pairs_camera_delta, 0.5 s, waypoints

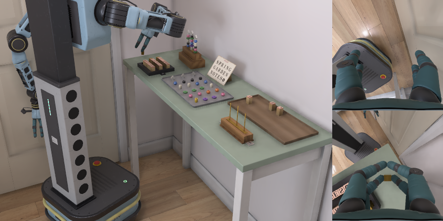R -137 -334 2197, -46 76 45, 9 -47 88, 0, tips 19 -9 128, 19 7 127, -19 15 130, -19 -15 130. L -686 101 2300, 1 88 47, -3 -47 88, 112, tips 19 66 131, 19 -66 131, -19 -66 131, -19 66 131. Base. Camera 1626, -1 -88 -47

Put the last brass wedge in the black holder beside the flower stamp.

R: position x=+0 y=-10 z=-5 rotation rx=-0.1 ry=+0.0 rz=+0.0 grip=+7 thumb thumb_x=+0 thumb_y=-3 thumb_z=+2 index index_x=+0 index_y=+5 index_z=+2 middle middle_x=+0 middle_y=-3 middle_z=-1 ring ring_x=+0 ring_y=+3 ring_z=-1 | L: position x=+0 y=+0 z=+0 | base forward=+0 left=+0 turn_left=+0.0
